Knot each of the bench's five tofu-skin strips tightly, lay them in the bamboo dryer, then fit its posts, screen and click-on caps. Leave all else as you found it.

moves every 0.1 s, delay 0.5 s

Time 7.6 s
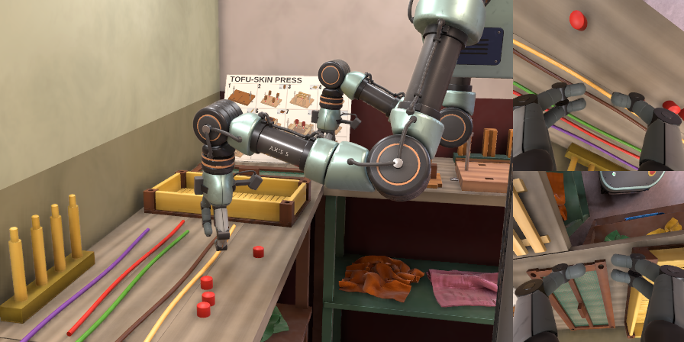C516 R544599642492600505467502405032t500475629i512524630m488524630e617570611 L480607516495599513518514403032t500525629i512476631m488476631e557562481

L498502484499537506500
L498501487499530505500
L498501489500523504500
L499500492500512502500
L500500494
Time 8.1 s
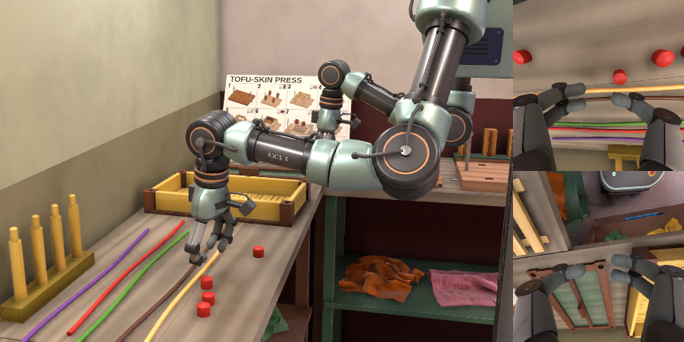C516 R544599642492600505467502405032t500475629i512524630m488524630e617570611 L478609505494599516450511414032t500525629i512476631m488476631e557556469

hold
hold
hold
hold
hold
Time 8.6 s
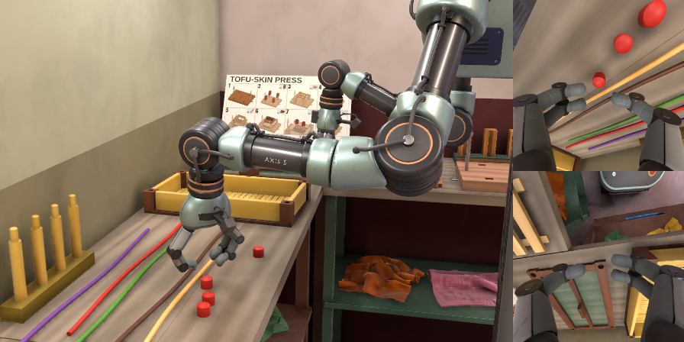C516 R544599642492600505467502405032t500475629i512524630m488524630e617570611 L477611498495598518415505447032t500525629i512476631m488476631e556553464

hold
hold
L502498501
hold
L502498500
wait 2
L501508502
L501517503
